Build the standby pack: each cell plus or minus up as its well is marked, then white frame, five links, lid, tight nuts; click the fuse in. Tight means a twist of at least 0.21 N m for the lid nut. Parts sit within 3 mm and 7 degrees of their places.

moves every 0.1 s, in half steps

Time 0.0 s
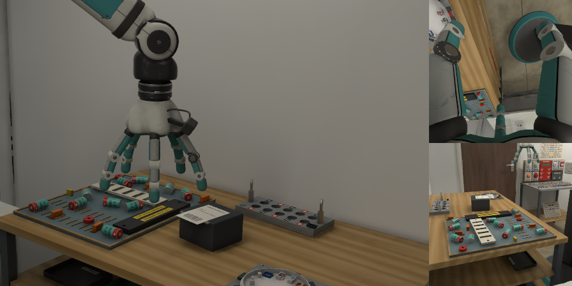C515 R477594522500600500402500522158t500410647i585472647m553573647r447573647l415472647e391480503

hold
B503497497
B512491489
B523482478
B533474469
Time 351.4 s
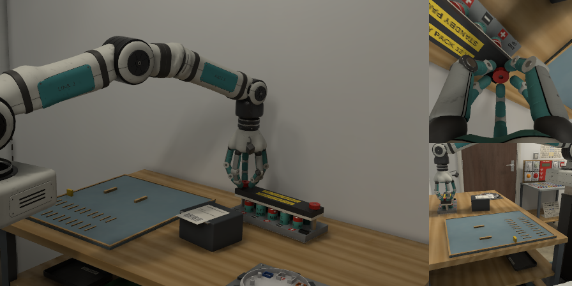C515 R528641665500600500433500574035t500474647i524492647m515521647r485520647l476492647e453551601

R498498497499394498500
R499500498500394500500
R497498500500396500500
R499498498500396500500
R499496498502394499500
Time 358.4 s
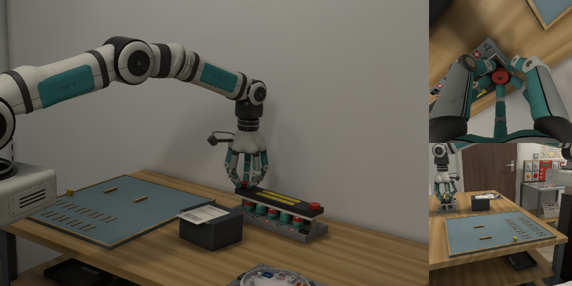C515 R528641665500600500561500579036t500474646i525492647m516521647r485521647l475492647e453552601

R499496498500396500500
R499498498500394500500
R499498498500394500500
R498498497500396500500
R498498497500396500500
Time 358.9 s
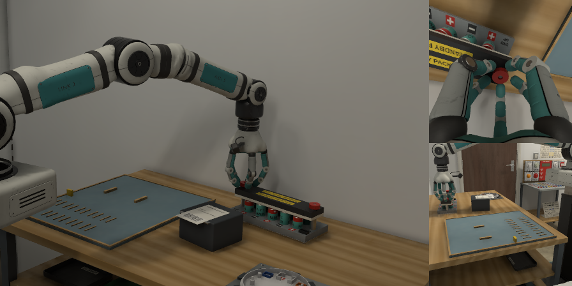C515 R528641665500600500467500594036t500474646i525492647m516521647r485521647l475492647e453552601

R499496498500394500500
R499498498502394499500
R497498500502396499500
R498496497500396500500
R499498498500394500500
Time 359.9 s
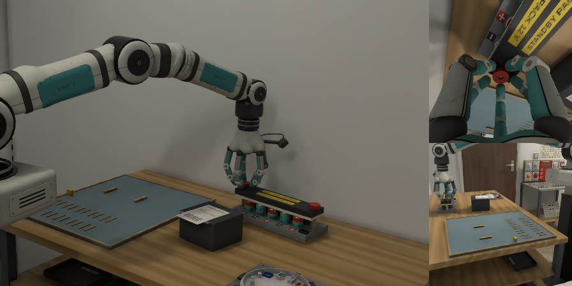C515 R528641665500600500411500455036t500474646i525492647m516521647r485521647l475492647e453551601

hold
R497498500500506500500i499500500m499499500r501498500l502501500
R497498500500508500500t500504501i495501500m497496500r503495500l505502500
R499498498500508500500t500508501i492502500m495493500r505493500l508503500
R499498498500516500500t500510500i490503500m494491500r504495500l506502500
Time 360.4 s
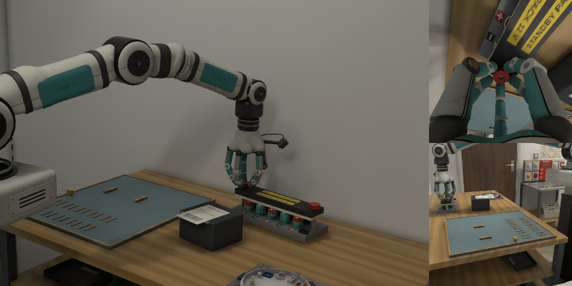C515 R528641665500600500408500461026t500479647i520493647m513517647r488516648l480494647e453552601

R498498497500550500500t500506500i495502500m496495500r504495500l506502500
R499498498500586500500t500502499i497502498m498497498r503496498l504501498
R499500498500602500500t500506496i492504495m494493494r506491494l509503495
R499500498500606500500t500510494i487506492m491489491r509487491l514504492
R498498497500606500500t500511494i485506491m490488491r509486491l514504492
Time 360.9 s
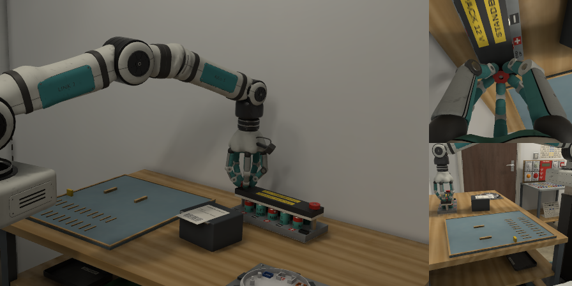C515 R528641665500600500410500543022t500481647i519493647m512516647r489515647l482494647e453552601

R496498498500606500500
R497498500500606500500i486506492m491488493l514505492
R497496500500604500500
R497496500500604500500
R497498500500606500500
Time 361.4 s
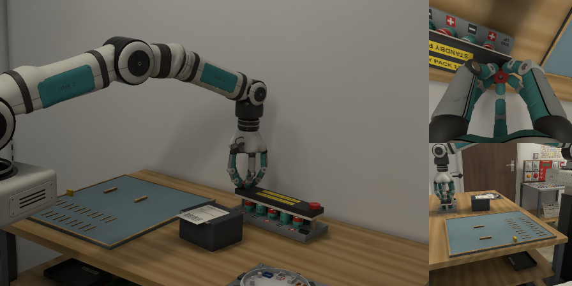C515 R528641665500600500487500599022t500481647i518493647m511516647r489515647l483494647e453552601

R497498500500606500500
R497496500500606500500
R497496500500606500500
R497498500500604500500
R497498500502604499500
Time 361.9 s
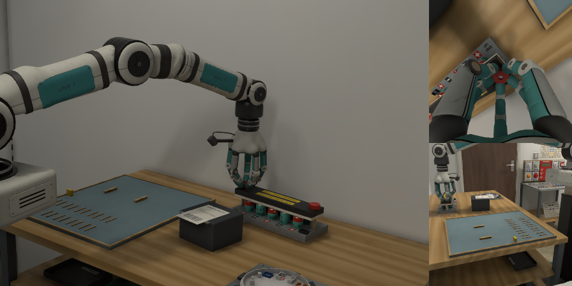C515 R528641665500600500576500564022t500481647i518493647m511516647r489515647l482494647e453552601

R497496500502606499500
R497496500500606500500i487507492m492488492l513506492
R498498501501606502500
R498498501502606499500
R497496500502606499500
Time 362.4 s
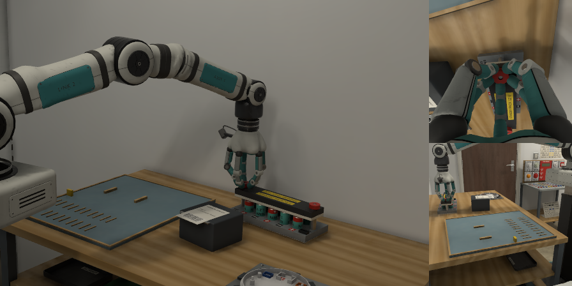C515 R528641665500600500595500470022t500481647i518493646m511516647r489515647l482494647e453552601

R498496501500604500500
R500496500500604500500
R499496498502606499500
R499496498502606499500
R499496498500606500500
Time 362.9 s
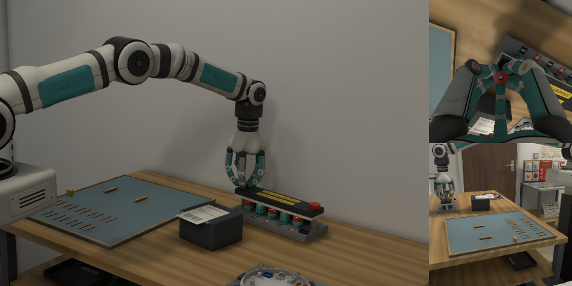C515 R528641665500600500526500403022t500482647i518493646m511516647r489516647l482494646e453552601

R499496498500606500500
R499496498502606499500
R499496498502604499500i487507493r508485491
R499498498500584500500
R499496498500544500500
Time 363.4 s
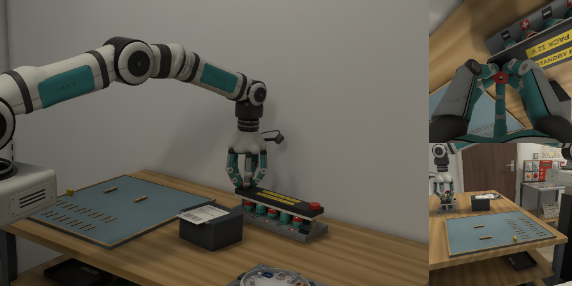C515 R528641665500600500443500418022t500481647i519494646m511516647r489515647l482494646e453552601

hold
Rt500507497i491506495m495491495r506489494l509504495
hold
hold
R499498498500496500500t500506497i493505496m495493496r505491495l508504496
R499498498500492500500t500502499i497502499m498497499r502496498l503501499
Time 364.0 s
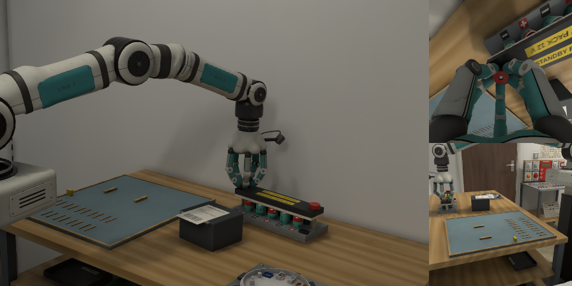C515 R528641665500600500443500418023t500481647i519494647m511517647r488516647l482494647e453552601

R499498498500492500500t500499500i500499500m501500500r500501500l499500500
R499498498500484500500i500499500m501500500
R499498498500450500500t500499500i501499500r500501500
R498498497500414500500t500499500m501500500l499500500
R498498497500398500500t500497499i503499499m502502499r499502499l498499499
